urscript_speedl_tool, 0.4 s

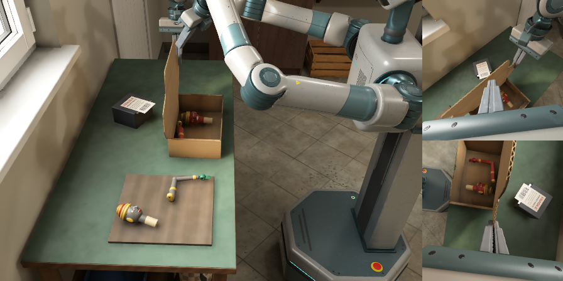R -128 763 1440, -1 98 -21, -100 0 4, 2. L -101 607 1274, -45 83 34, 60 0 80, 0. Base. Camera 967, 0 63 78, 100 0 0

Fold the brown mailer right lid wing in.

speedl(in_tool([-0.001, 0.000, 0.000, 0.00, 0.00, 0.00]), a=5) # right
rq_move(255) # right
speedl(in_tool([0.018, -0.004, 0.113, -0.01, 0.00, 0.00]), a=5) # left
rq_move(255) # left
set_base([0.000, 0.000, 0.000])
